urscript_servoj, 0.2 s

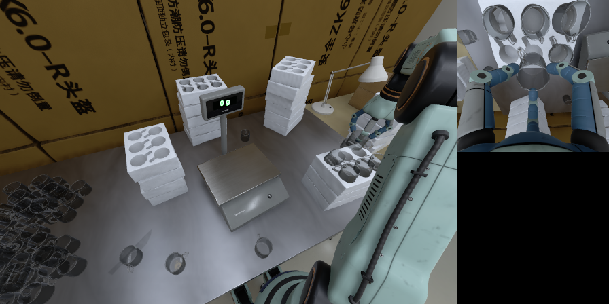R joints 58 25 76 8 75 -115, 299 -453 1095, 0 1 -100, 56 83 0, 53, tips 0 -34 146, 30 17 146, -30 18 146. Torso joints 257. Base. Head -22 47. Camera 47 180 1505, 63 -26 -73, -38 -93 0
servoj([1.0037, 0.4358, 1.3319, 0.1332, 1.3006, -2.0089])
rq_move(160)
set_thumb([0.000, -0.034, 0.146])
set_index([0.030, 0.017, 0.146])
set_middle([-0.030, 0.018, 0.146])
set_torso([0.257])
set_base([0.000, 0.000, 0.0000])
set_head([-0.3867, 0.8198])

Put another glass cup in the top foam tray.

servoj([0.9965, 0.4533, 1.3933, 0.1359, 1.2202, -2.0152])
rq_move(186)
set_thumb([0.000, -0.024, 0.144])
set_index([0.019, 0.009, 0.142])
set_middle([-0.019, 0.011, 0.142])
